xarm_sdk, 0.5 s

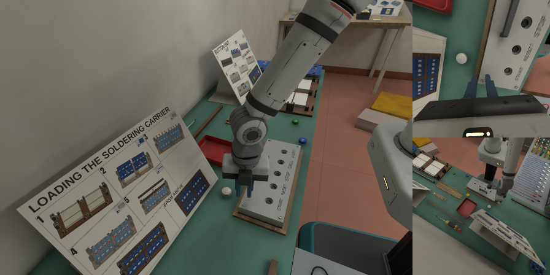R 514 218 871, 0 0 -100, -98 -19 0, 18. Base. Camera 451 613 1370, 30 -73 -61, -94 -33 -6
arm.set_servo_cartesian([514.1, 217.9, 871.5, 179.9, -0.1, -79.0])
arm.set_gripper_position(142)
base.move(0.0, 0.0, 0.0)

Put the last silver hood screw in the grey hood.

arm.set_servo_cartesian([541.9, 119.7, 875.1, 179.9, 0.0, -58.4])
